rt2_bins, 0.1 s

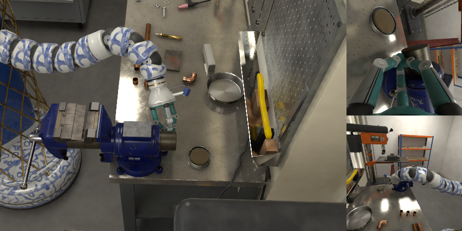R 826 248 107, 71 -29 -64, -4 -92 38, 2, tips 0 -9 149, -4 0 141, -13 -4 148. Camera 1354 -346 1286, -39 44 -81, 70 71 5

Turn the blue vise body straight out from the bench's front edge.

0 122 133 128 128 128 128 236 128 124 129 132 130 129 125 130 129
